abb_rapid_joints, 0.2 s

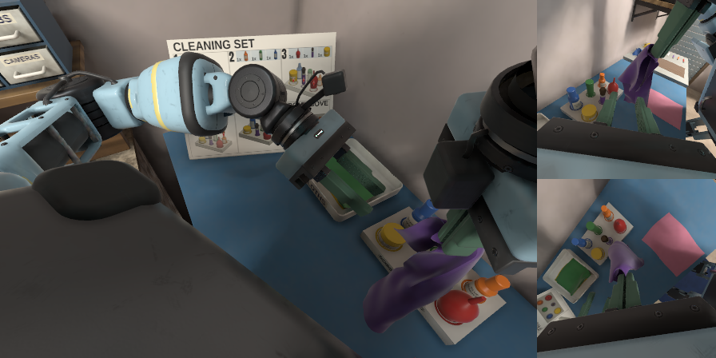R joints 149 16 -88 114 115 -99 160, 364 -45 278, 11 -19 -98, -88 -47 -1, 2. L joints 95 53 -66 124 118 -42 -41, 413 40 216, -6 -93 -37, -100 6 -1, 32. Torso joints 370. Base. Head 36 52. Camera 188 44 484, 50 36 -79, 59 -81 0
T_ROB_R: MoveAbsJ [148.7,15.9,-88.2,114.0,114.7,-99.0,159.6], vmax, fine, tool0;
T_ROB_R: g_MoveTo 1.8;
T_ROB_L: MoveAbsJ [95.4,52.6,-66.2,123.8,117.9,-42.0,-41.1], vmax, fine, tool0;
T_ROB_L: g_MoveTo 32.2;
Set_torso [369.6];
Set_base [0.0,0.0,0.0];
Set_head [36.0,52.0];

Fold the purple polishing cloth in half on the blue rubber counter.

T_ROB_R: MoveAbsJ [148.7,15.9,-88.2,114.0,114.7,-99.0,159.7], vmax, fine, tool0;
T_ROB_R: g_MoveTo 0.0;
T_ROB_L: MoveAbsJ [95.9,51.6,-67.1,124.5,116.0,-40.9,-39.0], vmax, fine, tool0;
T_ROB_L: g_MoveTo 29.2;
Set_head [35.9,52.0];
